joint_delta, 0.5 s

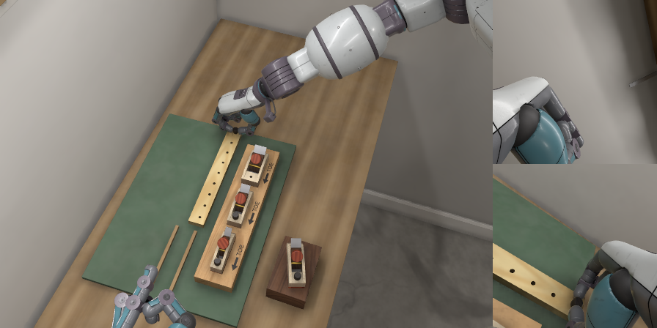R joints 100 61 -114 97 50 -36 57, 733 -377 32, -1 0 -100, 100 7 -1, 2, tips 24 40 133, 27 72 135, 9 54 82. L joints 15 46 4 132 61 -22 91, 603 222 432, 34 -93 17, -94 -34 -1, 0, tips 29 -54 100, 26 -60 154, 8 -54 93. Torso joints 535. Base. Camera 369 444 1130, 22 -54 -81, -92 -38 1

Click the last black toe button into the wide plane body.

R529517513533530463477498t501504498i501495498m500501498 L499500500500500500500500t500500500i500500500m500500500 B500500500
